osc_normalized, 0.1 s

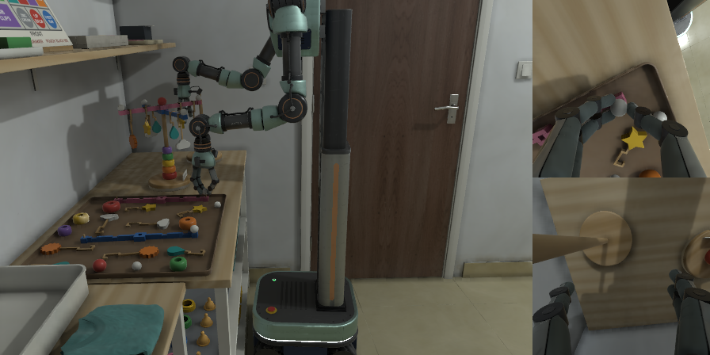R 542 -218 1038, 0 0 -100, 0 100 0, 126, tips 0 -75 146, 12 74 147, -12 74 147. L 362 265 867, 0 0 -100, -91 42 0, 13, tips 0 14 145, 12 -16 146, -12 -15 146. Base. Camera 39 1633 1390, 7 -94 -33, -100 -7 -2

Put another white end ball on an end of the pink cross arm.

[0.000, 0.000, 0.000, 0.000, 0.000, 0.000, -1.00, 0.000, 0.000, 0.000, 0.000, 0.000, 0.000, 0.000, 0.000, 0.000, 0.000, 0.001, -0.006, 0.000, 0.000, 0.000, 1.00, 0.000, 0.000, 0.000, 0.000, 0.000, 0.000, 0.000, 0.000, 0.000, 0.000, 0.000, 0.000]
